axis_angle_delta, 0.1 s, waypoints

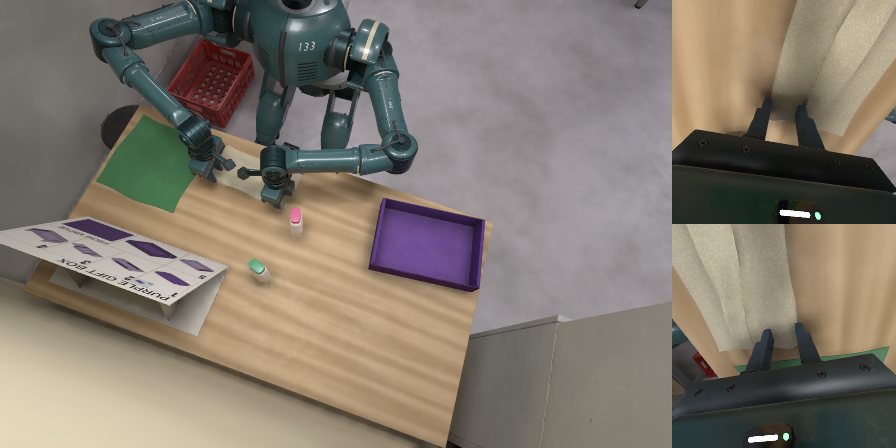R 448 -103 839, 0 1 -100, 100 -1 0, 31. L 458 100 839, 1 0 -100, -100 0 -1, 34. Base. Camera 859 347 1883, -34 -6 -94, -32 94 5

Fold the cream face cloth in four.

right position: 0.0 0.0 -0.4; rotation: -0.48 -0.88 -0.04 0.6
left position: 0.0 0.0 -0.2; rotation: 0.07 -1.00 -0.05 0.4
base: 0.0 0.0 0.0
